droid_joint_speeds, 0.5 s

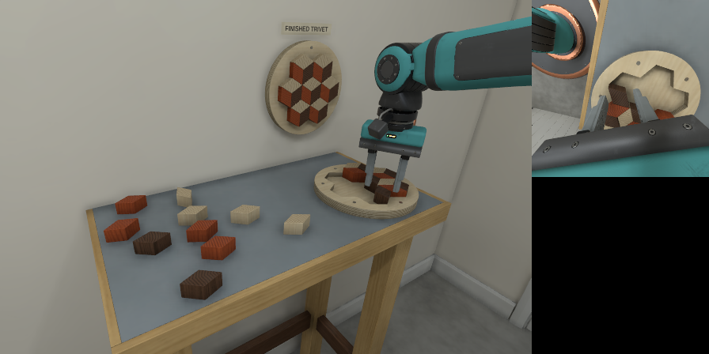R joints -8 -22 125 0 78 53, 419 52 59, 0 0 -100, 71 70 0, 45. Camera -51 461 342, 85 -28 -44, -30 -95 2

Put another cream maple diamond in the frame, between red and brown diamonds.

[-0.53, 0.04, -0.04, 0.00, -0.02, 0.57, 0.59]
